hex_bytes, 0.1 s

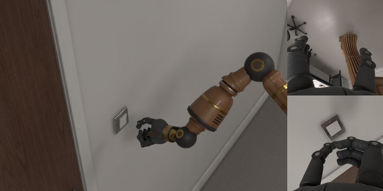R -71 1270 1307, -70 36 62, -1 86 -51, 0, tips 0 0 145, 23 11 109, 0 12 108, -23 11 109. L 284 1260 345, 0 100 0, -18 0 98, 126, tips 0 76 145, 23 -74 147, 0 -74 147, -23 -74 147. Camera 2505, -3 65 76, 100 4 0

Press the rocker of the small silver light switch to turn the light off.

8377D68EB800800800FFF800800800800800800800800800800800800800800800800800800000800800800800800800800800800800800800
